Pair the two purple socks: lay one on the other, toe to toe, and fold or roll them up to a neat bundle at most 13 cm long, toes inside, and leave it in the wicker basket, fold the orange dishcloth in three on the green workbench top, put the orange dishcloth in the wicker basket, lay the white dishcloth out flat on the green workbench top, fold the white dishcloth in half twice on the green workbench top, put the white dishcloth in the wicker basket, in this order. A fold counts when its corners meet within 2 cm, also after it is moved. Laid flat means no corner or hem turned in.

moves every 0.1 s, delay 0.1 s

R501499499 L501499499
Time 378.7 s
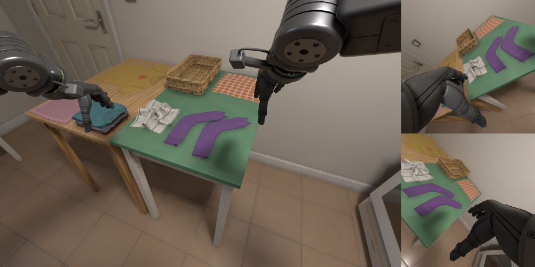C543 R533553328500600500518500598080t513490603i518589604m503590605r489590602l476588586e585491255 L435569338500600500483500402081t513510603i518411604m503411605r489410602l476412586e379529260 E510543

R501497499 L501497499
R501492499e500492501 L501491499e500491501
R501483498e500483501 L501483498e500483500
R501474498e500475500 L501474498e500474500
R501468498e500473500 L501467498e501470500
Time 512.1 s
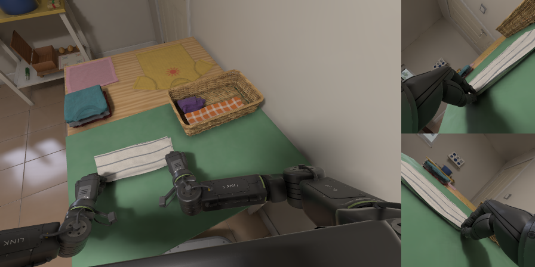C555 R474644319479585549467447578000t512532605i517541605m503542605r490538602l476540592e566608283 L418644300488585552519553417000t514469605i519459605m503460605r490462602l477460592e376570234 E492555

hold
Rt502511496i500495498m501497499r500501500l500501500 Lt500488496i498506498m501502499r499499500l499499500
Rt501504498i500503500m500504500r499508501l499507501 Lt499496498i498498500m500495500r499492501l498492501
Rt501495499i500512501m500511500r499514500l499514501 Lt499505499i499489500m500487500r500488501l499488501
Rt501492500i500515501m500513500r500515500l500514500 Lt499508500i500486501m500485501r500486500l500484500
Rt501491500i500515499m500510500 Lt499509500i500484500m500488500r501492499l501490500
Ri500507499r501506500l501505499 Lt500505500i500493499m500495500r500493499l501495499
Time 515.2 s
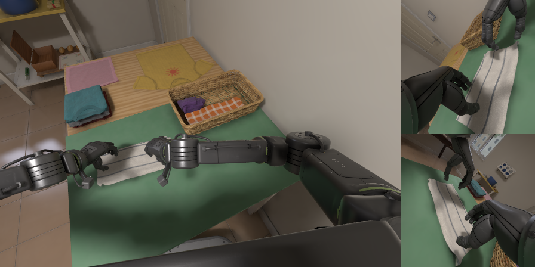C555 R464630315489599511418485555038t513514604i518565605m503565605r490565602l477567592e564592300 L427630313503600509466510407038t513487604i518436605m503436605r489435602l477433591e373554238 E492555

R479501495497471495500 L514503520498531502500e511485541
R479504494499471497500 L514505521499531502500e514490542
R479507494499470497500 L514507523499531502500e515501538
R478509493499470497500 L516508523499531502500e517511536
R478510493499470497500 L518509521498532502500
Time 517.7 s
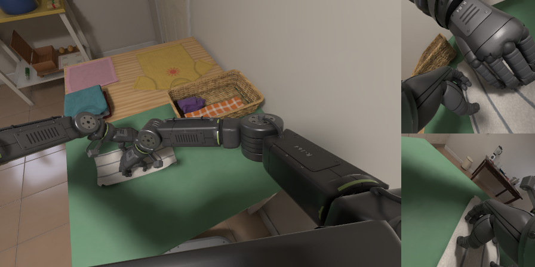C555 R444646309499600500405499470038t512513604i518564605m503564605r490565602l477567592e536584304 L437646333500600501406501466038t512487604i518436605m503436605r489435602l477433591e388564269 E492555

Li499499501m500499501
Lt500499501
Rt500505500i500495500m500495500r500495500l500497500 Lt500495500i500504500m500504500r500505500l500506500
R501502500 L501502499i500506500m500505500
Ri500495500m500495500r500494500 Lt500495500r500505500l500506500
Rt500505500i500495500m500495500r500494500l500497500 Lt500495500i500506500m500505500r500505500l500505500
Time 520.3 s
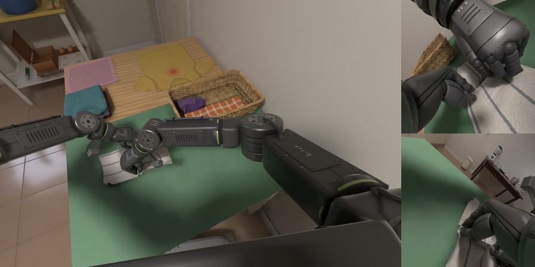C555 R444645309499600500405499470000t512529605i516542605m503541606r490539602l476540592e536584304 L437645333500600500406500466000t515469605i520457606m504457605r489462603l477460592e388564269 E492555

hold
Rm501493497 Lt500477491
hold
Rt503524491
hold
R500499499t503522492i499489495m502494497 L499500498t500479492i495512495m501505498
R496493498t502520493i499489496 L495494497t500481493i495511495
R492486496t502519494i500490496 L491486496t499482493
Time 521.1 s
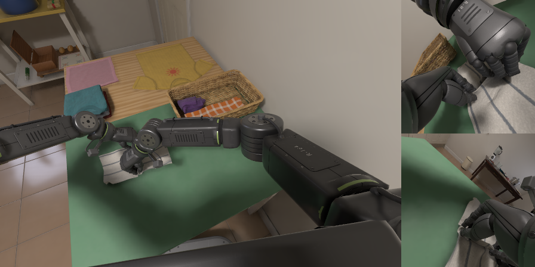C555 R444645309500600500405499470000t512529605i517542606m502541606r490538602l476540592e536584304 L437645333500600500406500466000t515469605i522457606m503458605r489462603l477460592e388564269 E492555

R488479495t502518494i500490496m501494497 L488479495t499483494i495510496m500505498
R488478494t502517494 L488478494t500484495
Rt502516494i498491496m501494497 Lt500485495
R497492498 L497492498t500486495m501504498
Rt502516495
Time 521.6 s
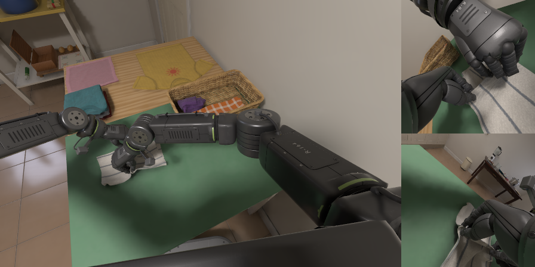C555 R440639308500600500405500470000t512530605i518542606m502541606r490539602l476540592e534580305 L433639331500600500406500467000t514468605i518455606m503458606r489462603l477460592e385560265 E492555

R501499499i499491497
hold
Rt502515495
R501499498
R495491497499501503500 L495490497499501503500
R487479495498502508500 L487479495498502507500
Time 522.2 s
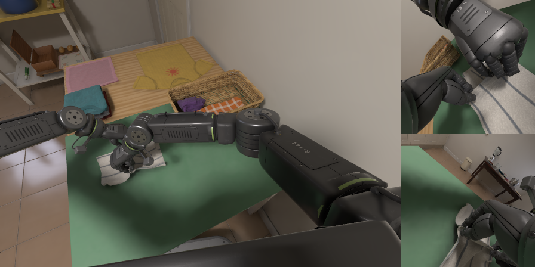C555 R440638308500600500405499470000t512529605i517542606m502541606r490539602l476540592e533580305 L433638331500600500406500466000t514468605i518455606m504457606r489462603l477460592e385560265 E492555

R479468492497502512500 L479467492497503511500
R475460490496503515500m501495498 L475460491496503513500e492470493
R476459490496503517500 L475458491495502515500e494469495
R479460491495502519500 L478459492495502516500e496470497
R484463493495501519500 L483462493495501517500
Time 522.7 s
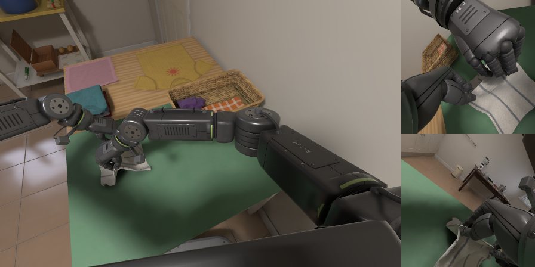C555 R431626305484599496405483473000t512529605i517542605m502541606r490539602l476540592e533580305 L424626328487599496406486470000t514468605i518456606m504457606r489462603l477460592e382551262 E492555

R488466494495500519500 L487464495495500516500t500486495
R491471496496500517500 L489469496495500515500
R493475496496500515500e504508497 L491473497495500513500
R496483498497500510500 L494482498497500509500
hold
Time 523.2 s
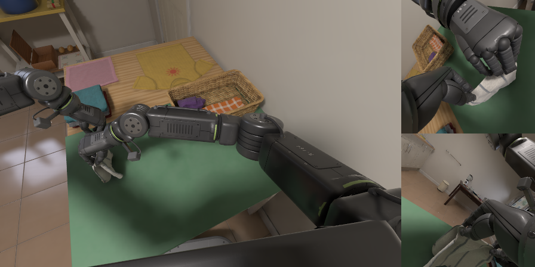C555 R424612302459591489413458476000t512530605i517542605m502542607r490539602l476540592e535583304 L417612326466593490411464472000t514468605i518456606m504457606r489462603l477460592e381541262 E492555

L500496499
R501499498
hold
hold
hold
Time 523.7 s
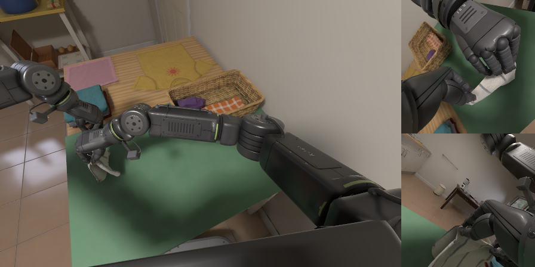C555 R423610302455589488415454476000t512530605i517542605m502542607r490539603l476540592e536583304 L416610325462592488412460473000t514468605i518456606m504457606r489462603l477460592e382540262 E492555

hold
hold
hold
hold
hold
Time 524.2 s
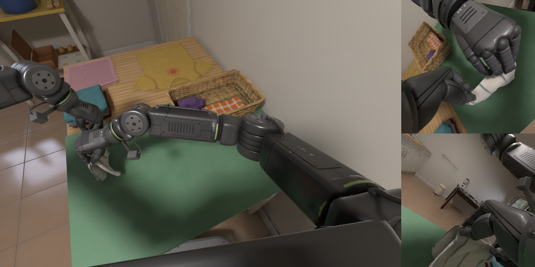C555 R423610302455589488415454476000t512530605i517542605m502542607r490539603l476540592e536583304 L416610325462592488412460473000t514468605i518456606m504457606r489462603l477460592e382540262 E492555

hold
hold
hold
hold
hold
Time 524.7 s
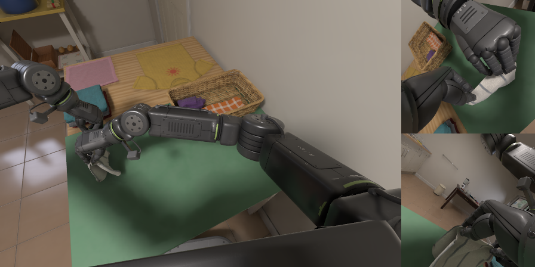C555 R423610302455589488415454476000t512530605i517542605m502542607r490539603l476540592e536583304 L416610325462592488412460473000t514468605i518456606m504457606r489462603l477460592e382540262 E492555

hold
hold
hold
R511510502499501502500 L512510502499500503500
R522520506499501504500 L523520506498500506500
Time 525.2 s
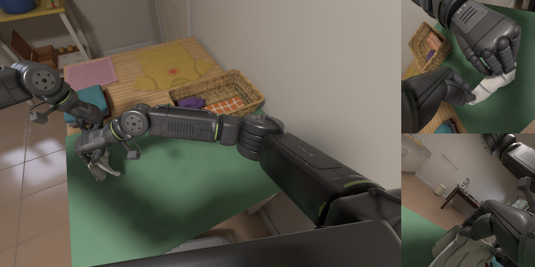C555 R423610302455589488415454476000t512530605i517542605m502542607r490539603l476540592e536583304 L416610325462592488412460473000t514468605i518456606m504457606r489462603l477460592e382540262 E492555

R535524510 L536525510498501506500
R542522512499500503500 L542522512e526504536
R543517512 L543516512
R539513509 L538512510500500501500
R526507506 L526507506
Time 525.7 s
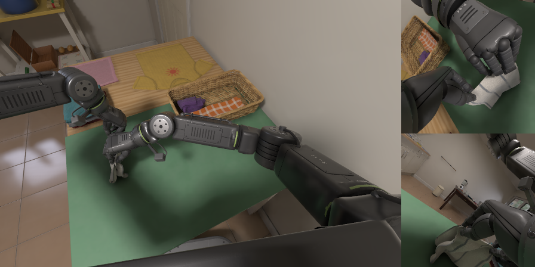C555 R437619307451586487417450478000t512530605i517542605m502542607r490539603l476540592e547591301 L430619330456589487415454475000t514468605i518456606m504457606r489462603l477460592e389542273 E492555

R514504502 L514503503
hold
hold
hold
R501499499
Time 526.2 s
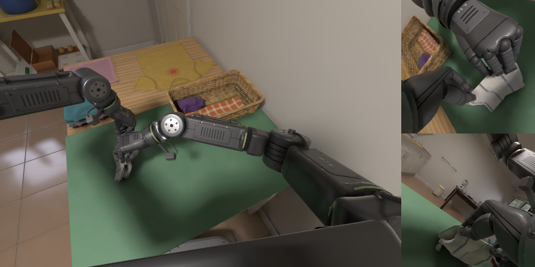C555 R442620308451586487417450478000t512530605i517542605m502542607r490539603l476540592e553593300 L435620331456589486415454474000t514468605i518456606m504457606r489462603l477460592e394543278 E492555

hold
R506505500500500499500 L505505500501500499500
R513515503501500497500 L513516503501500497500
R522526505502500495500 L521527505502500495500
R527533507502500493500e514503497 L527533508502500494500
R530535508502500493500 L529535508502500493500
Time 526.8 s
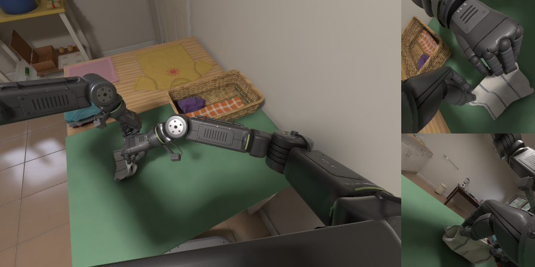C555 R447626310455588488415453477000t512530605i517542605m502542607r490539603l476540592e555594299 L440626333459591487413457474000t514468605i518456606m504457606r489462603l477460592e395546280 E492555

R529534508502500493500 L529534508502500494500
R528531508 L528530507502500495500
R525526506501500496500 L525526506502500496500e519517512
R523521506501500497500 L522521505502500497500
R519517504501500497500 L519517504
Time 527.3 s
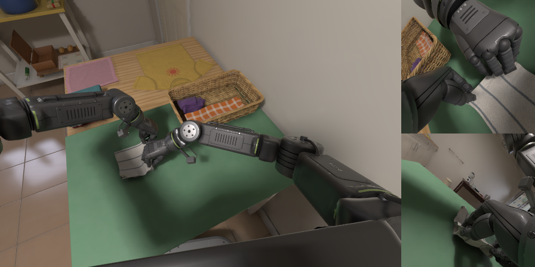C555 R458640313462592490411460476000t512530605i517542605m502542607r490539603l476540592e561596297 L451640336466594489410465473000t514468605i518456606m504457606r489462603l477460592e402555285 E492555

R514512503 L514511503501500499500
L508506502
hold
hold
hold
hold
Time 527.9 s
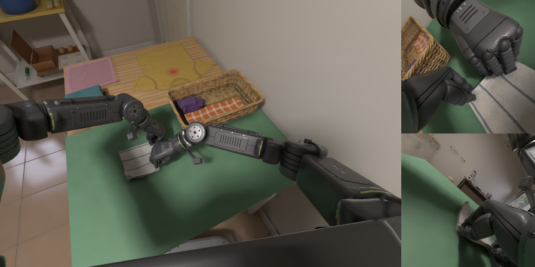C555 R462644314464593490411462476000t512529605i517542605m502542607r490539603l476540592e564597295 L455644338468594490410466473000t514468605i518456606m504457606r489462603l477460592e407559288 E492555

hold
Rt502513496i500494498m501496498r500501500l500502500 Lt500488496i499509497m500503498r500498500l500498500
Rt501505498i501501500m501503499r499507500l499507501 Lt500497498i499501499m500497499r500492500l498493501
Rt501497499i501511501m501511499r500512500l499514500 Lt499506499i499492499m500490499r499485500l500487501
Rt501494499i500511500m501512499r500513500l500514500 Lt499509499i499490499m500488499r499485500l499485500
R501500499t501493499i500515499m500511499r501508499 Lt499510500i500487498m500490500r501490500l501488500
Rt500495500i500510498r500507500l500506500 Lt500506500i500492499m500495500r501495500l500493499
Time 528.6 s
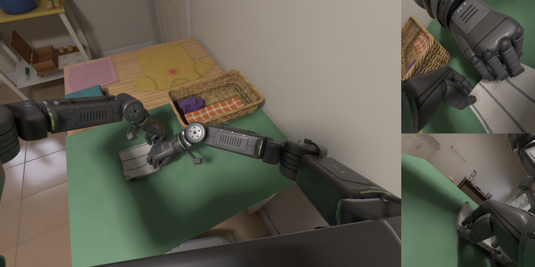C555 R462644314464593490411462476012t513526604i518549607m503552605r489551602l476553592e564597295 L455644338468594490410466473013t513474604i517449605m503447605r488448602l476447592e407558288 E492555

Ri500505499r500504500l501504500 Lt500502500i500497500l501497499
hold
hold
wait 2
R501493499t500494500i500506500m500506500r500506500l500506500 L501494499t500506500i500494500m500494500r500493500l500494500
R503487500t500491500i500510500m500510500r500510500l500510500 L503487499t500510500i500490500m500490500r500489500l500491500
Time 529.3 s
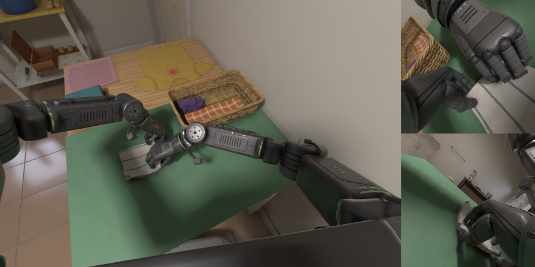C555 R462644314464593490411462476021t513522605i518556605m503556605r490556602l477558592e564597295 L455644338468594490410466473021t513477604i517444605m503444605r490444603l477442591e407558288 E492555

R507479501t500491500 L506478500t500509500
R509475501500502499500 L506473500501499499500l500495500
R509477499500509494500i500501500 L494475493502492496500
R506483495500517490500 L480479484504485493500
R503487492500523486500 L467482475505479490500e453486461
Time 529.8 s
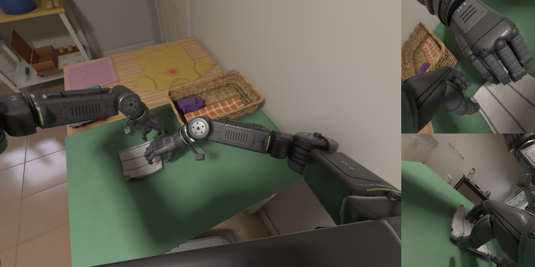C555 R465636315467594492408466481040t513513605i518566605m503566605r490566602l477568592e568593297 L455635337470595490411469468040t512487604i518434605m503434605r489434603l477432592e404554287 E492555

R500489491500525486500 L462484471506476488500e450487452
R498490492500526486500e495496505 L463487468506475487500
R497493494500527486500e488505502 L468490468507475488500
R496495497499529488500 L476495469506474491500
R494497499499530492500 L483499471505473494500
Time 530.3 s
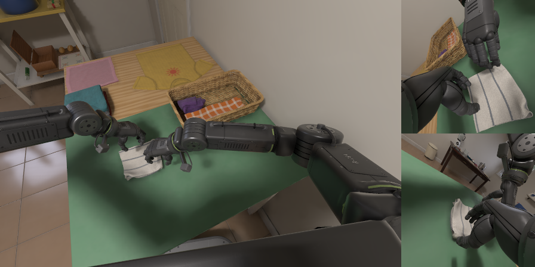C555 R466632312486599501402486516040t513513605i518565605m503566605r490566602l477568592e570589301 L441630325490599493424488436040t512487604i518434605m503434605r489434603l477432592e385550268 E492555

R493500499499531495500 L490503472504473496500
R492502500499531497500 L494506473504472497500
R490503500498531497500 L496508473505472497500
R489504500498531497500e469516489 L498509473505472497500
R488505500498531497500e467507496 L498510474505472497500
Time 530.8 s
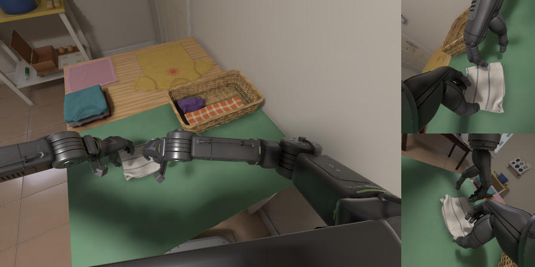C555 R462633313495600502418494557040t513513605i518565605m503566605r490566602l477568592e561596297 L437632314498600497455496411040t512487604i518434605m503434605r490434603l477432592e376554251 E492555

R489506500499529497500e468499502 L499509476505474497500
R493504500499521498500e477495504 L500506483504482498500
hold
L501500497501497500500
R501500499
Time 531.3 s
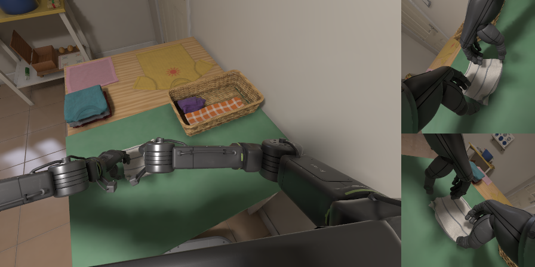C555 R459635313498600501440498580040t513513605i518565605m503566605r490566602l477568592e550597296 L437635307501600502481503402040t512487604i518434605m503434605r490434603l477432592e375560244 E492555

hold
hold
R507508503500498499500 L508507501500498501500
R512516507500496499500 L514516503499497501500
R513524507 L515523504499497501500
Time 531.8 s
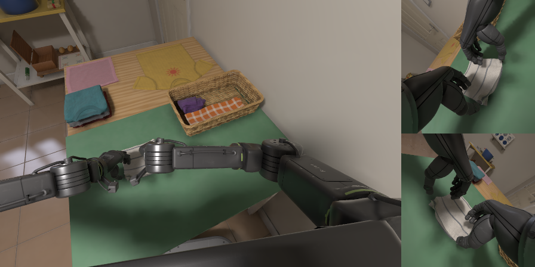C555 R460636314499600501439498579040t513513605i518565605m503566605r490566602l477568592e551597297 L438636307501600502482502402040t512487604i518434605m503434605r490434603l477432592e376561244 E492555

R508525504 L509525502
R504523501501499500500 L504522500
R501518499 L501518498
R501511498 L501511498
hold
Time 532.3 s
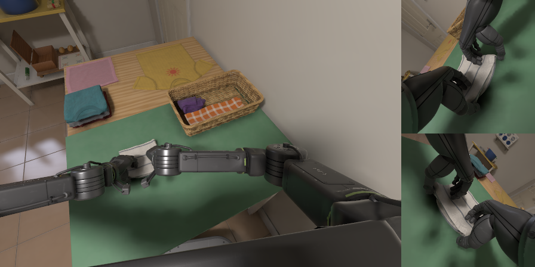C555 R462645315500600502437498578040t513513605i518565605m503566605r490566602l477568592e554600294 L441646308500600501484501401040t512487604i518434605m503434605r490434603l477432592e379567250 E492555

L501502499
R501502500 L501502499500500500500m500500501
Rm501499501
hold
Li501500501
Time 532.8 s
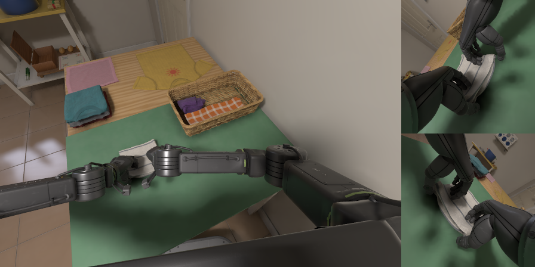C555 R462646316499600503437497578040t513513605i518565605m504566605r490566602l477568592e553600294 L440646308500600503484503401040t512487604i517434605m503435605r490434603l477432592e379568250 E492555

Rt500505500i500495500m500495500r500495500l500497500 Lt500495500i500505500m500504500r500506500l500506500
hold
Rt500505500r500495500 Lt500495500i500505500m500504500l500506500
Rt500505500i500496500m500496500r500495500l500497500 Lt500496500i500505500m500504500r500506500l500505500
Rt500504500i500496500m500496500r500495500 Lt500496500r500506500l500505500
Rt500504500i500496500m500496500r500495500l500497500 L500502498t500496500i500505500m500504501r500506500l500505500
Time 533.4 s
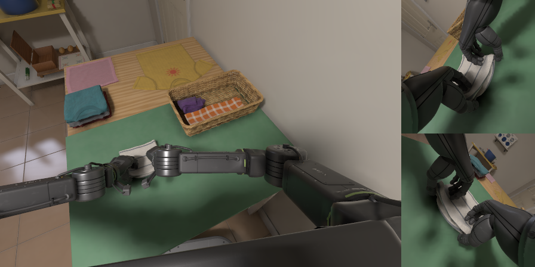C555 R462646316499600503437497578030t513519605i518562605m503561605r490559602l477564592e553600294 L441646308500600503484503401031t513482604i517438605m503438605r490441603l477440592e379568250 E492555

Rt500504500i500495500m500496500r500495500l500497500 Lt500496500i500505500m500504501r500506499l500505500
Rt500505500m500496500r500495500l500497500 Lt500496500i500505500m500504500r500506499l500505500
R502503499t500505500i500495500m500496500r500495500l500496500 Lt500496500i500506500m500505500r500506500l500505500
Rt500504500i500495500m500496500r500495500l500495500 Lt500496500i500506500m500505500r500505500l500505500
Rt500505500i500494500m500496500r500495500l500495500 Lt500496500i500507500m500505500r500505500l500505500
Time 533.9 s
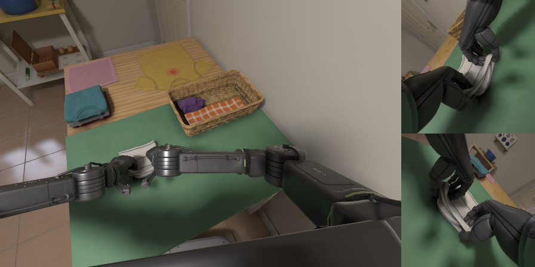C555 R462646316499600503437497577021t513525605i518560606m503556605r490551602l477559592e553600294 L441646308500600503484503401023t513476605i518441606m503442605r489450602l477448592e379568250 E492555

R502502499t500505500i499499500m500495500r500494500l500494500 Lt500495500i500508499m500506500r500505500l500505500
Rt499505499m500495500r500494500l500494500 Lt500495500i500504499m500506500r500505500l500505500
R502503499t499506500m500495500r500494500l500493500 L500502498t500495500m500506500r500505500l500505500
Rt499506500m500499500r500494500l500493499 Lt499495499m500501499r500506500l500505500
Rr500494500l500493499 Lt499494500r500506500l501505500
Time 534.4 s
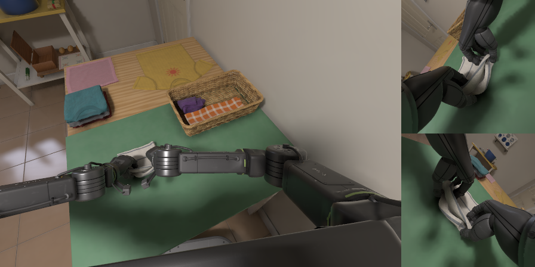C555 R462646315499600503437497577014t513530605i518559606m503554606r489543603l476550592e553600294 L441646308500600503484503401012t513471605i518445606m504446606r489457602l476456592e379568250 E492555

Rt500507499l501494500
R502502500t500508499l501495500 L499502499t500495500
Rt499508499l501495500 Lt500494500m500500501l500501500
Rt499508498i500497499m500498499r500506499l499500500 Lt500493499
R502503500t500512495i500492498m500495498r500510499l500509500 Lr500495500l499498500
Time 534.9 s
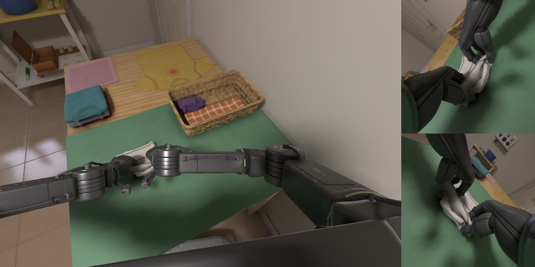C555 R462646315499600502437497577009t514536606i518559606m503555606r489539603l477541592e553600294 L441646308500600502484502401008t513465606i518444606m504446605r489461603l477460592e379568250 E492555

Rt501520492i500487497m500492498r500508499l500509500 L500503499t501489496i499507499m500503499r500491499l500490500
Rt501519491i500487497m500491498 Lt502481493i499512497m500506498r500493499l500492500
L500502499t502478491i499514496m500507498
Ri499489497 Lt502480491
hold
hold
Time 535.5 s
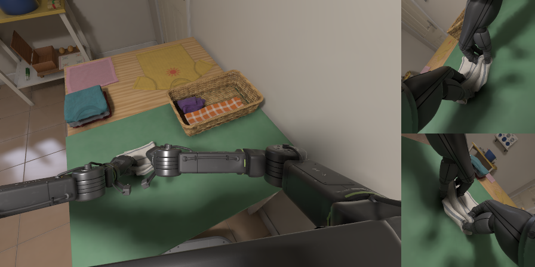C555 R462646316499600503437497577000t514542604i518556605m503553605r489547602l477550592e553600294 L441646308500600502484502401002t513460604i518445606m503446605r489453602l477452592e379568250 E492555

R501496501t500514494i499490498m501494498 L499495501t502483493i499512497
R501489503t500512495i500491498 L498488502t501485494m500506498
R499480505t500511495i500492498m501495498 L497480504t501486494i499511497
R499474505t500510496i500493498 L497474504t501487495l500501500
R499472505i499494498 L498472505i500510497r501501500
R499474505t499509496e497485514 L499474504t501487495
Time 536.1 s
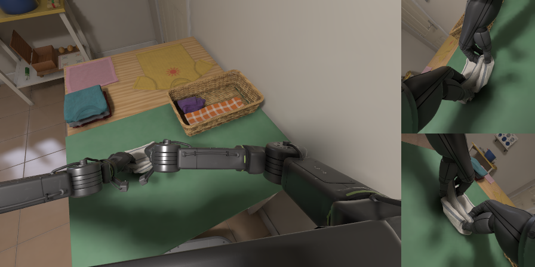C555 R461641316499600502437498578000t514542604i518555605m504553605r489548602l477550592e553598295 L440640309500600502484502401002t513461605i517446606m503447605r489453602l477452592e378565248 E492555

R500482504e498486512 L499482503t501488495i500509497
R500490502m500496499 L499490501m500505499r500501500
Lt501488496
Rt499508497 Li499509498
hold
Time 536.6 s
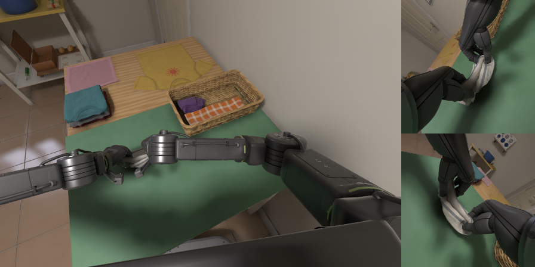C555 R461634318499600502437498578000t514541604i518555605m504553606r489548602l477550592e552594299 L439634310500600502484502401002t513461605i518446606m503447606r490454602l477453592e377562248 E492555

Ri500495499
Lr500501500l500501500
R501494502501500502500 L499493502502500500500m501506498
R498482507504500504500 L497482507505500499500
R496469513507500506500 L494469512509500499500
R494460517510500508500 L491460516513500498500m500505498
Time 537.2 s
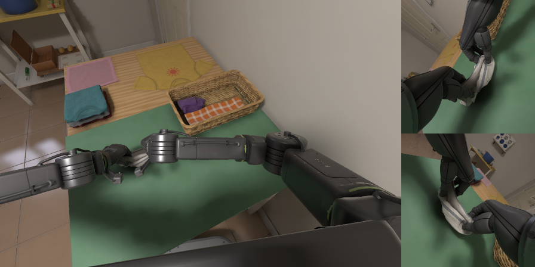C555 R460632319498600503437496577000t514541604i518555605m504553606r489548602l477550592e552594299 L439632311501600504484504401002t513461605i518446606m503447606r489454603l477454592e376561247 E492555

R493456519511500509500 L490456518514500498500
R493456518511500509500e501487510 L490456518514500498500
R494459517510501509500e501487509 L491459517513500498500
R495463515509501508500t499507497 L493463515512500498500
R496468513508500507500 L493468513511500498500
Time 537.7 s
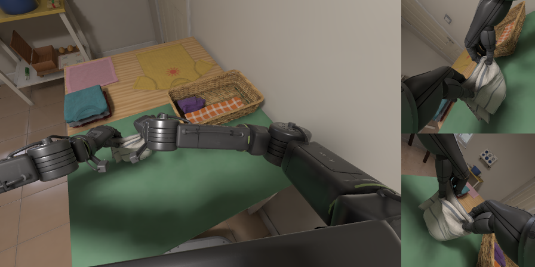C555 R457614327486597518439478576000t514541604i518555605m504553606r489548602l477550592e553589303 L435614319503598522485522404002t513461605i518446606m503447606r490454602l477454592e374556241 E492555

R496472512507500506500 L494472510509500499500
R498479508505500504500 L496479507507500499500
R499488504 L498488504
hold
L500498500
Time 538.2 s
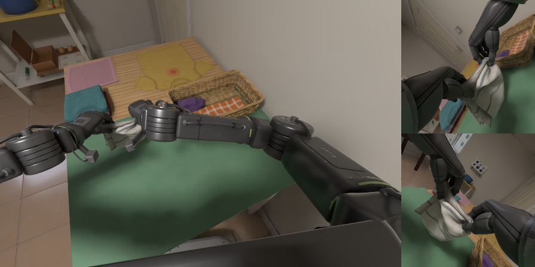C555 R454604332479594526441466573000t514541604i518555605m504553606r489548602l477550592e553586305 L433604324506594533485534407002t513461605i518446606m503447606r490455602l477454592e373553237 E492555

hold
hold
hold
hold
hold
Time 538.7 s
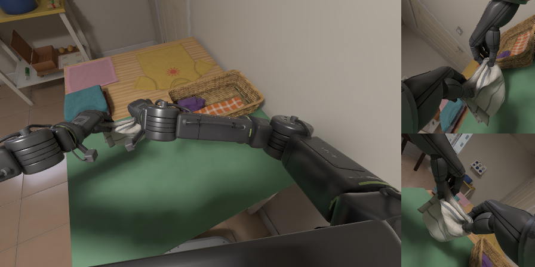C555 R454604332479594526441466573000t514541604i518555605m504553606r489548602l477550592e552586305 L433603325506594534485534407002t513461605i518446606m503447606r490455602l477454592e373553237 E492555

hold
hold
hold
hold
hold
